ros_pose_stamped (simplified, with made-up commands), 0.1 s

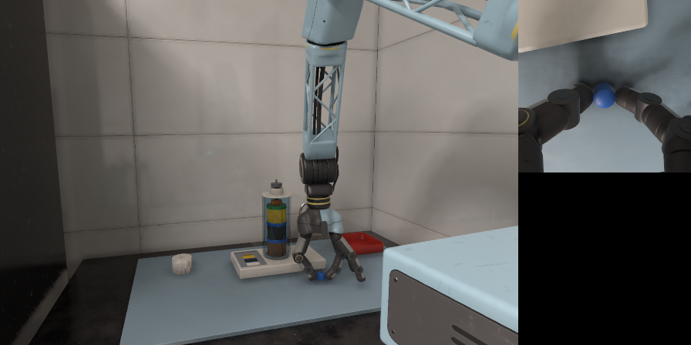R 706 -39 35, -2 -5 -100, -34 -94 5, 20, tips 0 -23 175, 30 95 177, 0 20 179, -30 95 177. Camera -33 414 415, 93 -35 -13, -36 -93 -1
pose: {position: {x: 0.7061, y: -0.0394, z: 0.0346}, orientation: {x: 0.985, y: -0.170, z: -0.004, w: 0.024}}
gripper: {position: 0.0200}
thumb: {thumb_x: 0.0000, thumb_y: -0.0232, thumb_z: 0.1754}
index: {index_x: 0.0303, index_y: 0.0950, index_z: 0.1765}
middle: {middle_x: 0.0000, middle_y: 0.0201, middle_z: 0.1786}
ring: {ring_x: -0.0303, ring_y: 0.0950, ring_z: 0.1765}

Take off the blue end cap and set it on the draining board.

pose: {position: {x: 0.7062, y: -0.0394, z: 0.0346}, orientation: {x: 0.985, y: -0.170, z: -0.004, w: 0.024}}
gripper: {position: 0.0316}
thumb: {thumb_x: 0.0000, thumb_y: -0.0312, thumb_z: 0.1754}
index: {index_x: 0.0303, index_y: 0.1050, index_z: 0.1715}
middle: {middle_x: 0.0000, middle_y: 0.0281, middle_z: 0.1776}
ring: {ring_x: -0.0303, ring_y: 0.1050, ring_z: 0.1715}
